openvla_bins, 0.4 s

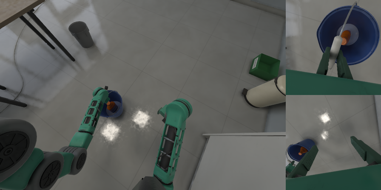R 140 148 631, 0 36 93, 69 68 -26, 104. L -352 37 924, -29 17 94, 80 59 14, 20. Base. Camera 1247, 0 -36 -93

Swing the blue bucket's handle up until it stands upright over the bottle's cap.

128 128 128 128 128 128 255 128 128 128 128 128 128 91 128 128 128
